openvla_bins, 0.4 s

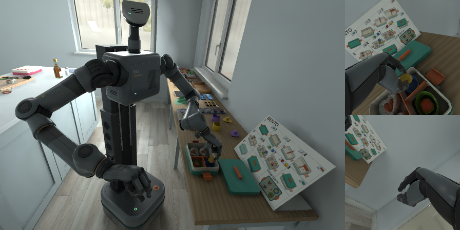R -89 255 514, 48 88 3, 84 -45 -29, 0, tips 17 35 123, 24 58 125, 6 44 75, -13 40 66. L 212 224 880, -8 92 37, -99 -12 9, 10, tips 17 -28 123, 25 -64 125, 6 -44 73, -13 -40 65. Base. Camera 669, 8 -88 -46

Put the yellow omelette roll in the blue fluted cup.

128 128 128 128 128 128 1 128 128 128 128 128 128 128 128 128 128 128 128 126 140 135 130 144 136 22 128 128 128 128 128 128 128 128 128 128 128 128 128 128 128
